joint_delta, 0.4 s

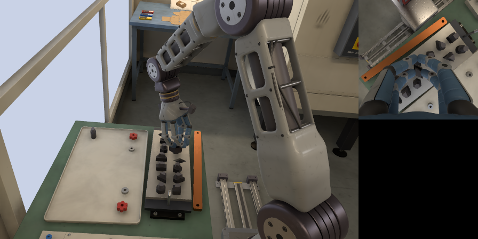R joints 57 30 107 -7 64 -105, 507 -390 933, -29 23 -93, 61 79 1, 0, tips 18 -8 147, 18 5 147, -18 12 147, -18 -13 147. Torso joints 385. Base. Camera 576 342 1518, -7 -83 -56, -100 1 10

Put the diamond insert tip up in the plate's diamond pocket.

R500499547466450466501t500502499i500495497m500495498r500506498
